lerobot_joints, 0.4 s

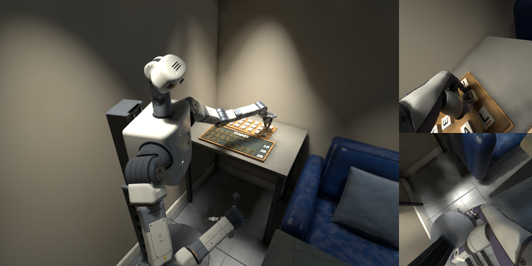R joints 15 29 -52 109 51 -84 54, 286 -30 722, -74 26 -62, 67 25 -70, 96, tips 15 -12 123, 21 106 124, 4 106 125, -13 107 122, -28 104 102. L joints 29 50 11 44 21 -55 21, 506 783 812, 1 3 -100, -56 -83 -3, 12, tips 15 -27 124, 15 -65 125, 7 -43 69, -10 -40 62, -21 -39 55. Torso joints 693. Base. Camera 371 -682 1672, -21 81 -54, 97 24 -2
{"right_j1.pos": 15.4, "right_j2.pos": 28.9, "right_j3.pos": -52.0, "right_j4.pos": 108.9, "right_j5.pos": 51.0, "right_j6.pos": -83.6, "right_j7.pos": 53.7, "right_grip.pos": 100, "right_thumb_x.pos": 14.9, "right_thumb_y.pos": -12.0, "right_thumb_z.pos": 123.1, "right_index_x.pos": 21.1, "right_index_y.pos": 105.6, "right_index_z.pos": 124.2, "right_middle_x.pos": 3.9, "right_middle_y.pos": 106.3, "right_middle_z.pos": 125.3, "right_ring_x.pos": -12.5, "right_ring_y.pos": 106.7, "right_ring_z.pos": 121.6, "right_little_x.pos": -28.2, "right_little_y.pos": 104.4, "right_little_z.pos": 102.2, "left_j1.pos": 29.4, "left_j2.pos": 49.9, "left_j3.pos": 11.1, "left_j4.pos": 44.0, "left_j5.pos": 20.9, "left_j6.pos": -54.7, "left_j7.pos": 20.6, "left_grip.pos": 12, "left_thumb_x.pos": 15.0, "left_thumb_y.pos": -27.5, "left_thumb_z.pos": 123.9, "left_index_x.pos": 15.1, "left_index_y.pos": -65.2, "left_index_z.pos": 124.8, "left_middle_x.pos": 6.5, "left_middle_y.pos": -43.5, "left_middle_z.pos": 69.3, "left_ring_x.pos": -9.9, "left_ring_y.pos": -39.8, "left_ring_z.pos": 61.5, "left_little_x.pos": -20.7, "left_little_y.pos": -39.4, "left_little_z.pos": 55.3, "t1.pos": 692.6, "forward.pos": 0.0, "left.pos": 0.0, "turn_left.pos": 0.0}

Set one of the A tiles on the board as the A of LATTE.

{"right_j1.pos": 15.4, "right_j2.pos": 29.0, "right_j3.pos": -52.0, "right_j4.pos": 109.0, "right_j5.pos": 51.0, "right_j6.pos": -83.6, "right_j7.pos": 53.7, "right_grip.pos": 100, "right_thumb_x.pos": 14.9, "right_thumb_y.pos": -12.0, "right_thumb_z.pos": 123.1, "right_index_x.pos": 21.1, "right_index_y.pos": 105.6, "right_index_z.pos": 124.2, "right_middle_x.pos": 3.9, "right_middle_y.pos": 106.3, "right_middle_z.pos": 125.3, "right_ring_x.pos": -12.6, "right_ring_y.pos": 106.7, "right_ring_z.pos": 121.6, "right_little_x.pos": -28.2, "right_little_y.pos": 104.3, "right_little_z.pos": 102.2, "left_j1.pos": 0.2, "left_j2.pos": 51.3, "left_j3.pos": 26.4, "left_j4.pos": 71.9, "left_j5.pos": 39.9, "left_j6.pos": -60.1, "left_j7.pos": 7.5, "left_grip.pos": 0, "left_thumb_x.pos": 16.2, "left_thumb_y.pos": -40.5, "left_thumb_z.pos": 120.3, "left_index_x.pos": 17.0, "left_index_y.pos": -52.4, "left_index_z.pos": 121.1, "left_middle_x.pos": 6.6, "left_middle_y.pos": -43.5, "left_middle_z.pos": 65.0, "left_ring_x.pos": -9.9, "left_ring_y.pos": -40.2, "left_ring_z.pos": 58.1, "left_little_x.pos": -20.9, "left_little_y.pos": -39.8, "left_little_z.pos": 52.9, "t1.pos": 692.6, "forward.pos": 0.1, "left.pos": -0.1, "turn_left.pos": 0.0}
